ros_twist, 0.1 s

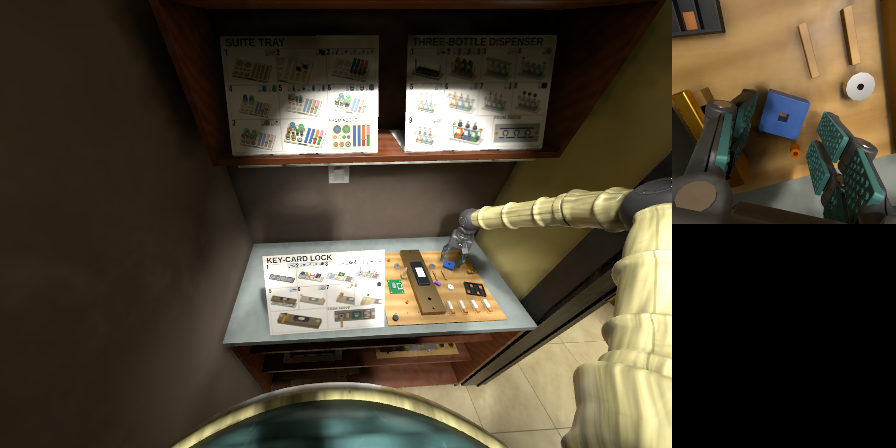R 779 -560 60, 0 0 -100, 57 82 0, 58. Base. Camera 135 -5 844, 76 -3 -65, -5 -100 0

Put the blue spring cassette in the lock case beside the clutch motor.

twist: {linear: {x: -0.004, y: -0.003, z: -0.033}, angular: {x: 0.00, y: 0.00, z: 0.00}}
gripper: {position: 0.058}
cmd_vel: {linear: {x: 0.000, y: 0.000}, angular: {z: 0.00}}
